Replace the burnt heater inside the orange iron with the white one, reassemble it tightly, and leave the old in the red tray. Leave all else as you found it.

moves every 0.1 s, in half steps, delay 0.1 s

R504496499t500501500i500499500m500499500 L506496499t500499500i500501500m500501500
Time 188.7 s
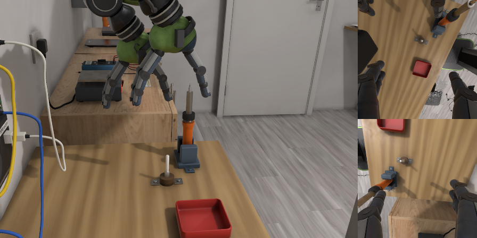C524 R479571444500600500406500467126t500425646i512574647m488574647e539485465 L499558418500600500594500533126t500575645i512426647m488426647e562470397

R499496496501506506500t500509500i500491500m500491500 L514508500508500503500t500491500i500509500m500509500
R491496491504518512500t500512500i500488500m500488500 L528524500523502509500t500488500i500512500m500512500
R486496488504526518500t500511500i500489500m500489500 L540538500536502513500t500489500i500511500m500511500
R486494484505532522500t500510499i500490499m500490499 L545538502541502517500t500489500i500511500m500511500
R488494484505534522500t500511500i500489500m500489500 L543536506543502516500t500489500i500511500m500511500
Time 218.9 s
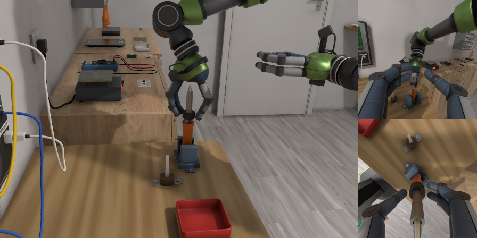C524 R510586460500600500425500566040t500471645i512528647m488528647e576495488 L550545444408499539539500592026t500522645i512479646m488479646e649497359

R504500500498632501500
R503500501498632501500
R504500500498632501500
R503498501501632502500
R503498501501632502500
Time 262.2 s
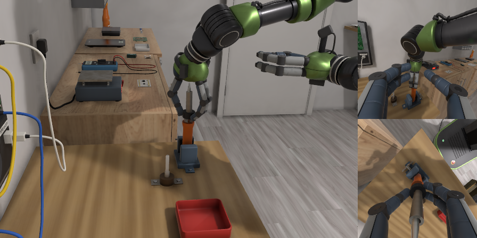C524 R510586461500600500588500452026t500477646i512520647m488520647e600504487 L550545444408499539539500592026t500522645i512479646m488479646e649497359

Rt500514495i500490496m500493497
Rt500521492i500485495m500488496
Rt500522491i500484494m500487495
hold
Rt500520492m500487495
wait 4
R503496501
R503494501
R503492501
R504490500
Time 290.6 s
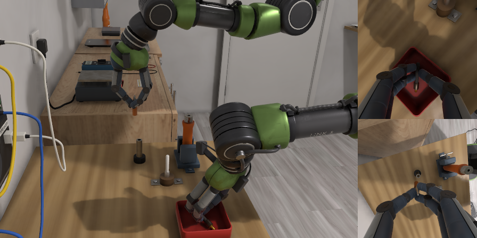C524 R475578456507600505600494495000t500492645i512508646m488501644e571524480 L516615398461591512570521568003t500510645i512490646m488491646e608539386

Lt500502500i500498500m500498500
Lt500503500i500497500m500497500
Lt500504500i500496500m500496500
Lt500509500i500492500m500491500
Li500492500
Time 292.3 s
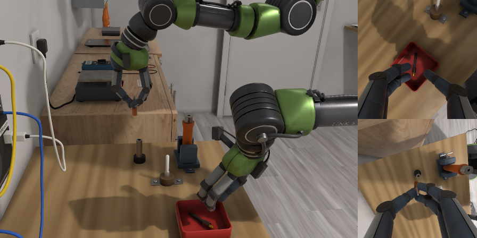C524 R475578456507600505600494495000t500492645i512508646m488501644e571524480 L525604396460590516571520568025t500522645i512479646m488480646e622539387

L515482515531512520500
L498492522534512520500
L490496524535512522500
L488496525535510522500
L489496526536506524500
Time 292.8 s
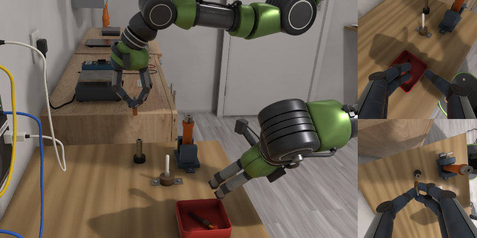C524 R475578456507600505600494495000t500492645i512508646m488501644e571524480 L527600399450577539574514566025t500522645i512479646m488480646e624539388

L490496528536504524500
L489498531536500524500
L488500532536498524500
L488502532534494525500
L487504534534490525500
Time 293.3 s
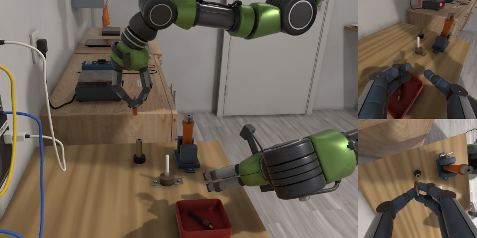C524 R475578456507600505600494495000t500492645i512508646m488501644e571524480 L524599406439553559573510567025t500522645i512479646m488480646e622539388

L489504538531484524500
L486506542530480522500
L486508542528476521500
L484510545523472522500
L485512547519468519500
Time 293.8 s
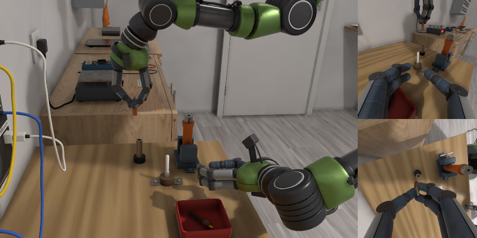C524 R475578456507600505600494495000t500492645i512508646m488501644e571524480 L519600416422523559561504579025t500522645i512479646m488480646e622539387

L484514550515464515500
L482516551510462510500
L471522552509462509500
L458528552506464506500
L442530545504476503500
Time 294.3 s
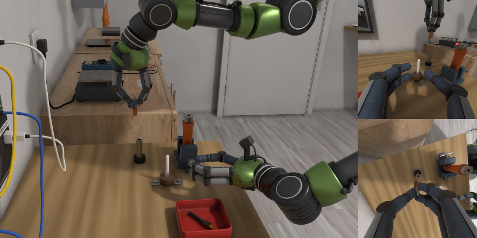C524 R475578456507600505600494495000t500492645i512508646m488501644e571524480 L513604426407508535536501593025t500522645i512479646m488480646e619539386

L436524532
L439514522
L454504516500500500500
L473500510
L491498505
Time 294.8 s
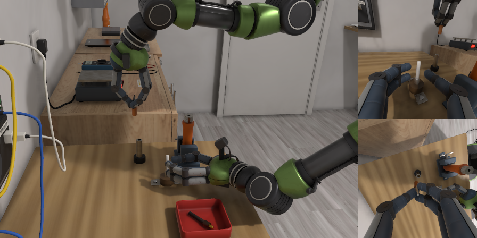C524 R475578456507600505600494495000t500492645i512508646m488501644e571524480 L500608432404507528528500596025t500522645i512479646m488480646e603538389

hold
hold
hold
L501498502
L499498503
hold
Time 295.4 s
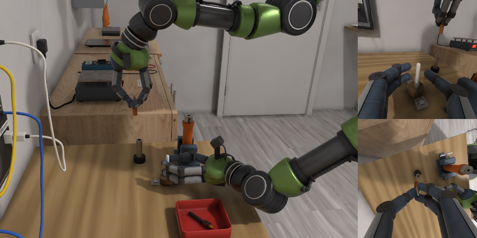C524 R475578456507600505600494495000t500492645i512508646m488501644e571524480 L499608433404507528528500596025t500522645i512479646m488480646e602538389

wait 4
L502498499
hold
hold
hold
Lt500496500i500504500m500504500
hold
Li500504500
Lt500496500i500504500m500504500
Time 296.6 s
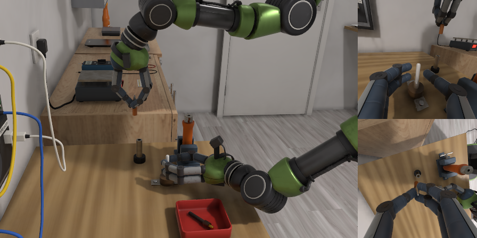C524 R475578456507600505600494495000t500492645i512508646m488501644e571524480 L499608433404507528528500596019t500519645i512482646m488482646e602538389

Lt500496500i500504500m500504500
Lt500496500i500504500
Lt500496500i500504500m500504500
Lt500496500i500504500m500504500
Lt500496500i500504500m500504500
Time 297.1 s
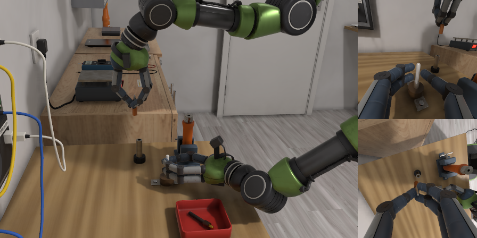C524 R475578456507600505600494495000t500492645i512508646m488501644e571524480 L499608433404507528528500596009t500514645i512487646m488487646e602538389

Lt500496500i500505500m500504500
Rt500510495i500485493 Lt500501500i500505500m500504500
Lt500494497i500504498m500504498
Lt500487494i500509496m500509496
Lt500480490i500512494m500512494
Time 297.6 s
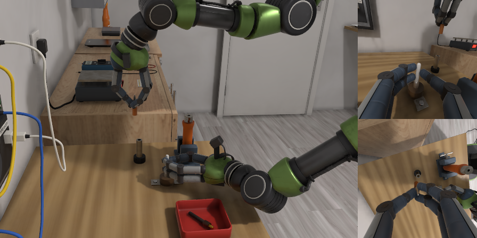C524 R475578456507600505600494495000t500492644i512508646m488501644e571524480 L499608433404507528528500596005t500513645i512491647m488490647e602538389

L503490501t500482491i500513494
L503476501i500514494m500513494
L503460501t500484492i500514493m500514494
L504444503501502502500
L507428508501504502500
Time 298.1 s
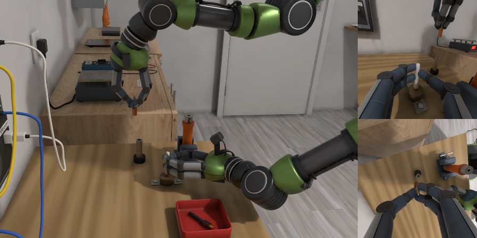C524 R475578456507600505600494495000t500492644i512508646m488501643e571524480 L499603433404508528528500596002t500509644i512490646m488490646e609539388

L509414516499508503500
L511404521499510503500
L513402525500510500500
L517406532500510500500
L524414544501510502500
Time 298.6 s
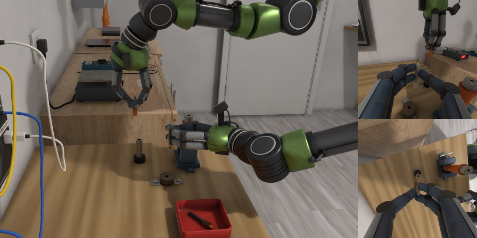C524 R475578456507600505600494495000t500492644i512508646m488501643e571524480 L501584437406507534534500594002t500509644i512490646m488490646e623539385

L531434561501508502500
L539460577
L542480582
L539492577
L531502561
